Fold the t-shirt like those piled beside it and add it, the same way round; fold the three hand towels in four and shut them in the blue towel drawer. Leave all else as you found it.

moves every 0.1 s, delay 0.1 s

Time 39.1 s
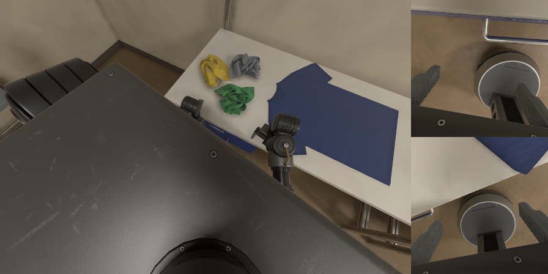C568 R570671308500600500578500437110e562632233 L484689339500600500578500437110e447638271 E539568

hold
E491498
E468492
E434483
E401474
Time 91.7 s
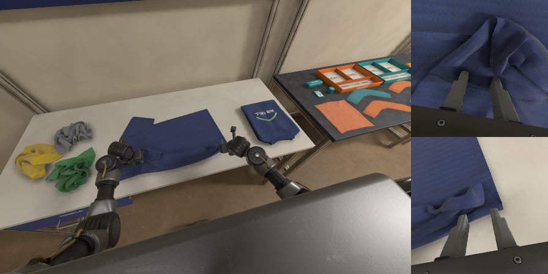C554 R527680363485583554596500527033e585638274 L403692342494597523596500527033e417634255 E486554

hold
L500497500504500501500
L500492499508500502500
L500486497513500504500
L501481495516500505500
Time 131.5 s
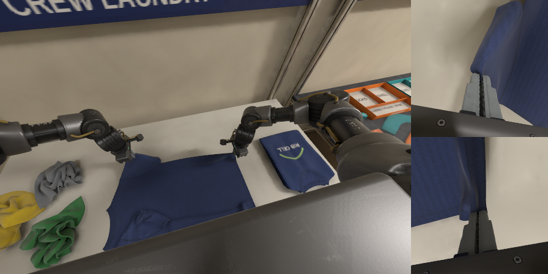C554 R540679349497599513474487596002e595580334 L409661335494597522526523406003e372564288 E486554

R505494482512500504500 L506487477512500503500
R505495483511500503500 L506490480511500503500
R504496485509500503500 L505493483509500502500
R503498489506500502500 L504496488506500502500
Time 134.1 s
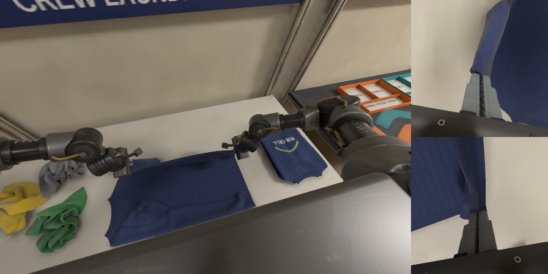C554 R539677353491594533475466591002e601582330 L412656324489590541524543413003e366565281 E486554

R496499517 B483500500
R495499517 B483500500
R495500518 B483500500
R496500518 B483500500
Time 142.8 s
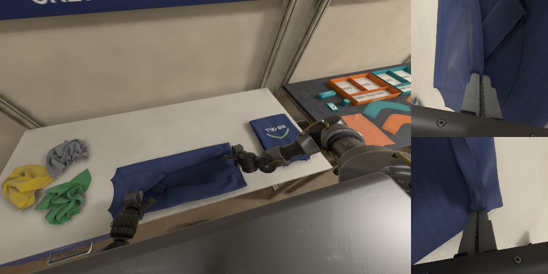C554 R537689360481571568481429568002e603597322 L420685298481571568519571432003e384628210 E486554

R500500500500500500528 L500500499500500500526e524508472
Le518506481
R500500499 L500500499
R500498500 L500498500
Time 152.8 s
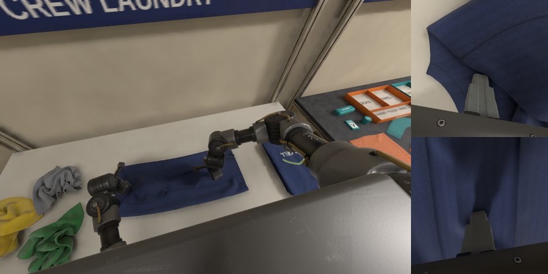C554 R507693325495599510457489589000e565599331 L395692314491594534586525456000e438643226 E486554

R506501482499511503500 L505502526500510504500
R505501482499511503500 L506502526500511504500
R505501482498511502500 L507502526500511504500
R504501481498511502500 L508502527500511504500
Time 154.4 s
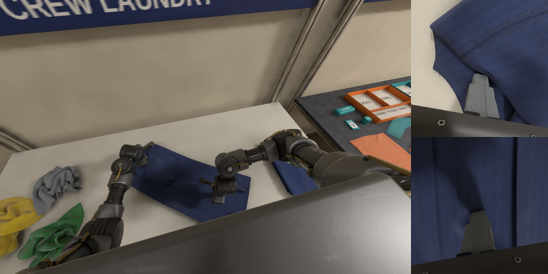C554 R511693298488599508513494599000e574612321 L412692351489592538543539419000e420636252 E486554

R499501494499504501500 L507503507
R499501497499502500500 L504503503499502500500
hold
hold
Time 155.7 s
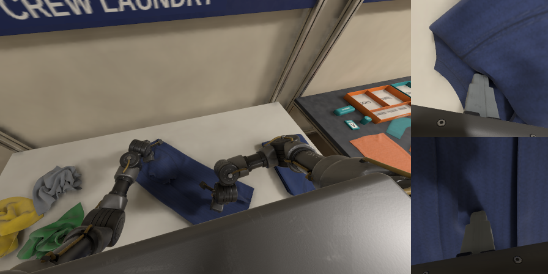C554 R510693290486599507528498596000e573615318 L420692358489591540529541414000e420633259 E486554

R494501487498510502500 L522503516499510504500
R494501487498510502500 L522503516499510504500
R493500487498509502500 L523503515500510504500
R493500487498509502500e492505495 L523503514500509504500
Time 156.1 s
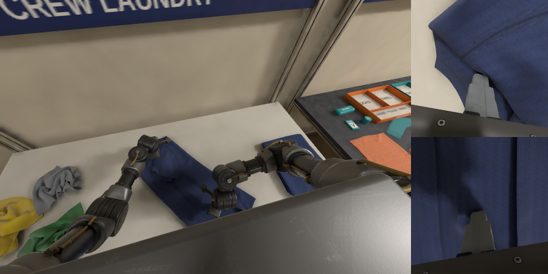C554 R507693285484598507541501591000e572619315 L428692364489591540516541410000e422630266 E486554

R493500488498510502500e491504497 L524503513499509504500
R493501488498510502500e490502499 L524503514499509504500
R492501489497510502500e490502499 L525503513499509504500
R492500489497509502500e490501499 L525503512499509504500
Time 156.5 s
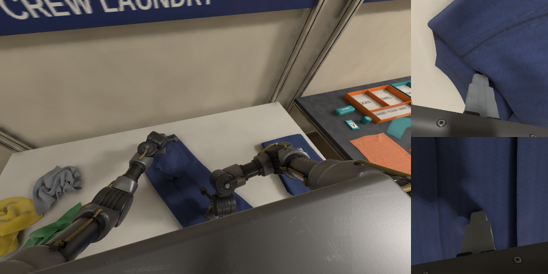C554 R505693280482598506553504585000e568620313 L436692369488590541502542409000e425626272 E486554

R491500489497509502500 L526503511499510504500
R491500490498509502500 L525503510500510504500
R491501491498510501500 L527502509500510504500
R490500491498510501500 L527502508499509504500
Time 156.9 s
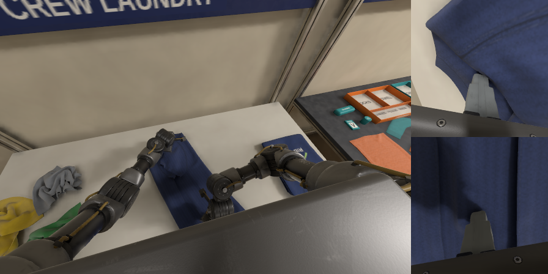C554 R502693276480598505563508578000e565622312 L446692374488590542489541410000e430622278 E486554

R490501491497510502500 L528503508499509504500
R490501491497509502500 L527503507499509504500
R490501493497510502500 L528502506499510504500
R489501493498509502500 L528502505499509504500
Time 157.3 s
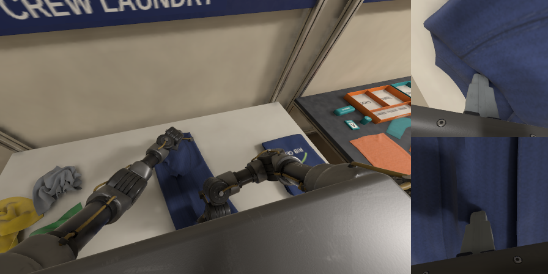C554 R498693272479598505572512568000e562624308 L455692377488590543476539411000e436618284 E486554

R489500493498510502500 L528502505500509504500
R489501493498509502500 L527502504500509504500
R491501495498508502500 L524502502499508504500
R493501496498506501500e497501498 L520502501499506503500
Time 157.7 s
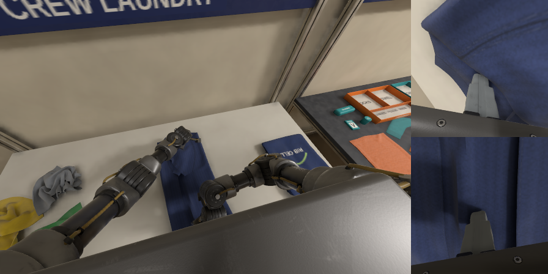C554 R494693269477597505580516558000e560627305 L465692379488589544463537415000e444613288 E486554

R495501498498504501500e497500499 L515502501499505502500
R496501499499503501500 L510502501500503501500
hold
hold
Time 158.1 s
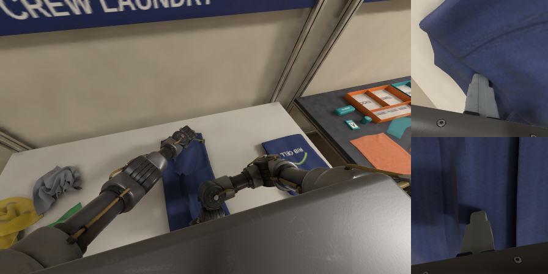C554 R492693268477597504583518553000e558627304 L470692379488589544458536417000e450609291 E486554

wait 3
L501503499
hold
hold
R500500501500499500500 L501501499
R500499501500498500500 L501499499
R499496501501497502500 L501496500
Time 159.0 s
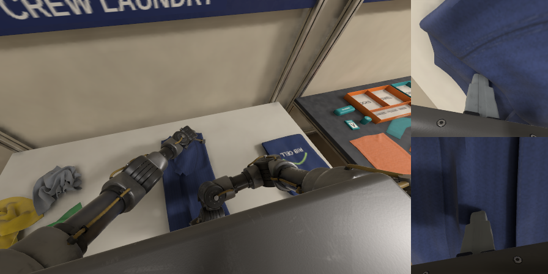C554 R492693268476597504583518553000e559628304 L470692379488589544458536417000e450609290 E486554

R499493500501495503500 L501492500501499500500
R500491500502494504500 L501488499502499500500
R501489501502493504500 L500486497503499500500
R502489501503492504500 L500485497503498499500
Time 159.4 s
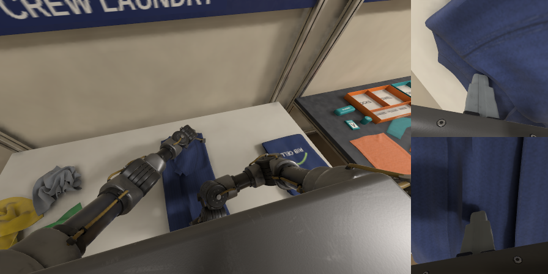C554 R492690268473596504579520558000e561627305 L471689379487588545458536417000e447612288 E486554

R501489501503491504510 L499486496503498499510
R503490502504488502508 L500487495503496498508
R504490504506486500513e490490513 L499487493504494497513
R505490506507484498500e478484519 L498488490504492495500
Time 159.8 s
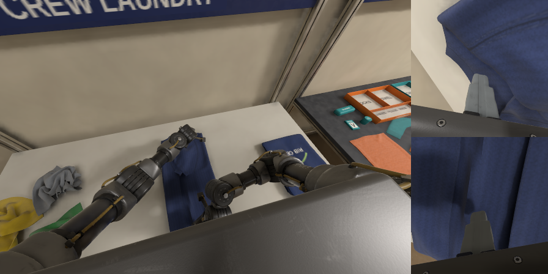C554 R493686269468595505570520568000e564625308 L470683377487587548461540417001e441616285 E486554

R505491508507484496514e470480523 L494489487505491495510
R507491511507484495500e469476525 L493490484504491495500
R508492512508483495507e470473525 L492490481505490495508
R510492515508483495500e474471525 L491489479505490494500
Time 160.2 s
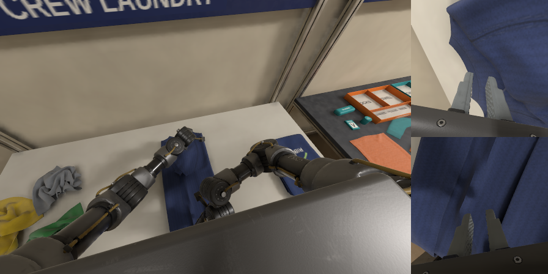C554 R495682272470595507555511583020e555618316 L469679372487585552474547416020e436622278 E486554

R511492516507483495507e478469524 L490490475505491494507
R512492518507484495500e484470524 L488490472504491495500
R512492520507483496507e489467522 L486491468504491495507
R513492522508483496500e493468521 L485492466504491495500
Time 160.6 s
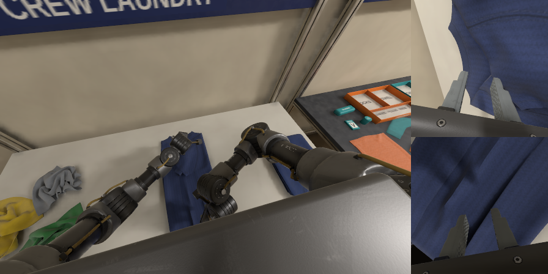C554 R499679278474596510535499594034e546606325 L465675363487582555488554417034e427628270 E486554

R515493524508483495507e498470521 L484492464504491495507
R516493526507484495500e508475516 L483493462504491495500
R516493527507484496507e518479514 L482493460505491495506
R516493527507484496500 L481494458505491495500
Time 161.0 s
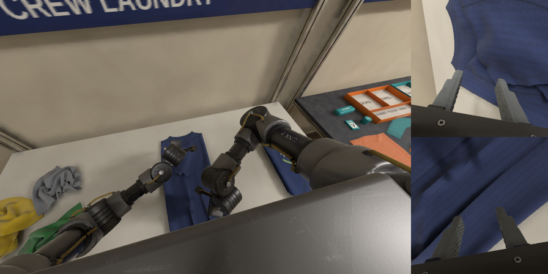C554 R504676287476596515512488599048e546595333 L459671349486580558502559419048e414630262 E486554

R516495528507484496504 L481494458504491495505
R515496525506486496500 L482496461503492496500
R512496522505489497500 L485497468502494497500
R509497515504492498500 L489499478502496498500
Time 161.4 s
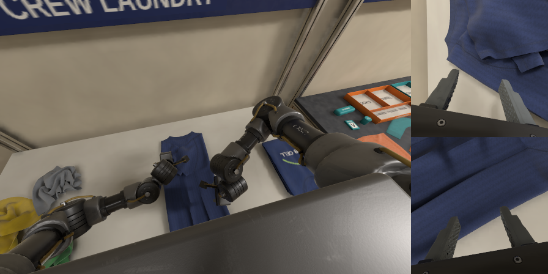C554 R510674298478596519491479597059e556589337 L453669333484577561516563424059e396623263 E486554

R505498510 L493500486501497499500
R502499504501498500500 L496500493
R501500502
hold
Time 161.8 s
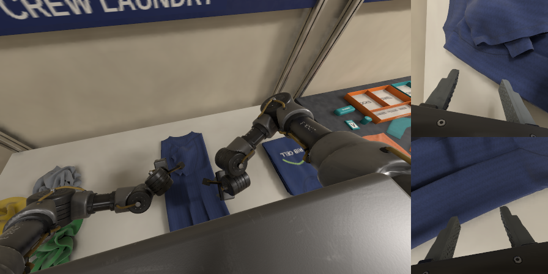C554 R513673302478595520483476595059e562587338 L449669326483577562520564426059e389615268 E486554

hold
hold
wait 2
R501499499 L501499499
hold
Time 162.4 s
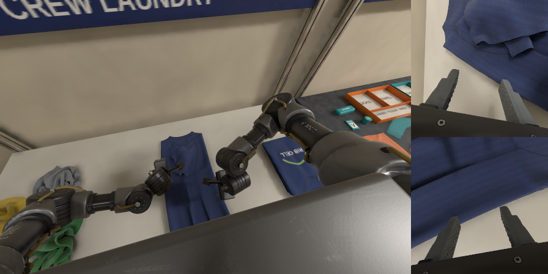C554 R513673302478595520483476595059e563587338 L449669326483577562520564426059e389615268 E486554

hold
hold
hold
B494500500
B483500500
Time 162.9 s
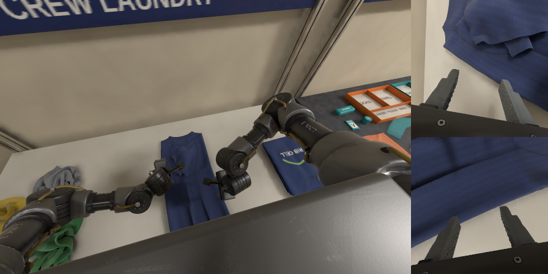C554 R513673302478595520483476595059e562587338 L449669326483577562520564426059e389615269 E486554

B471500500
B460500500
B450500500
B441500500
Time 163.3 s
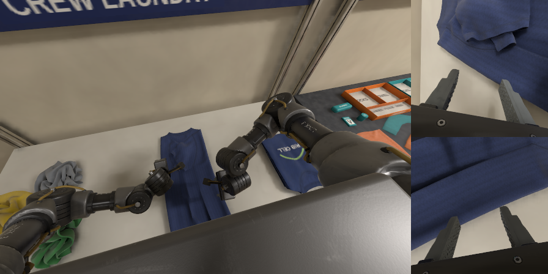C554 R513673301478596520483476596059e563587337 L450669325483577562520564426059e390615268 E486554

B436500500
B433500500
B433500500
B435500500
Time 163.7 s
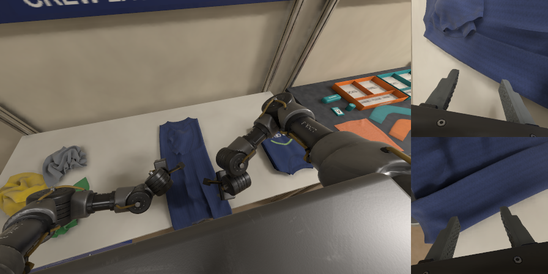C554 R513673302478595520483476595059e563587338 L449669326483577562520564426059e390615268 E486554

B438500500
B445500500
B453500500
B464500500
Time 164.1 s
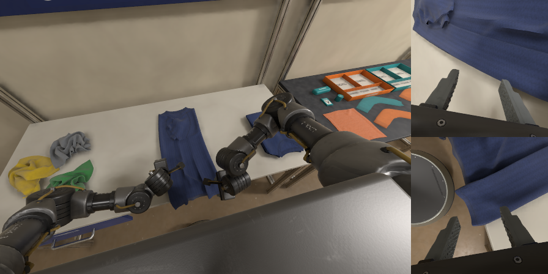C554 R513673302478595521483475595059e562587339 L449668326483577562520564426059e389615270 E486554

B475500500
B487500500
hold
hold
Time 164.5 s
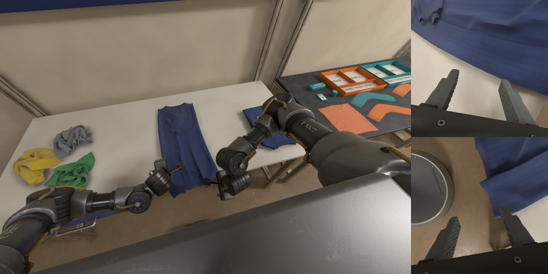C554 R513673302478595521483475595059e562587339 L449668326483576562520565426059e389615270 E486554

hold
hold
hold
hold
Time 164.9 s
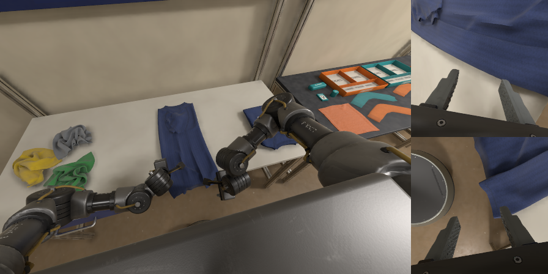C554 R513673302478595520483476595059e563587338 L449669326483577562520564426059e390614268 E486554

L503500500500501499500
L509502500500502498500
L518502498500504497500
L527502496500507495500
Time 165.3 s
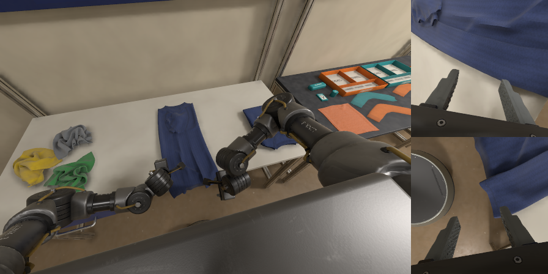C554 R513673302478595520483476595059e563587338 L451669326484577562520564426059e390616268 E486554

L535502494501509493500
L540501493502510491500e517523478
L545499493503511490500e521525475
L547498492503511489500e524529467
